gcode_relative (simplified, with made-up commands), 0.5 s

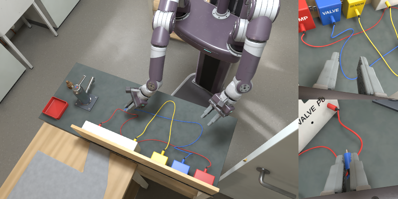R 599 -88 86, 61 -36 -71, -50 -87 1, 13. L 435 277 190, 64 -17 -75, -25 -97 0, 34. Base. Camera 828 396 1163, -28 -36 -89, -66 75 -9

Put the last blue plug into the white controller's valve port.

T1 G91 G1 X50.0 Y-8.9 Z-7.9 A0.1 B0.4 C20.2 S0.3
T2 G91 G1 X0.1 Y-0.3 Z0.0
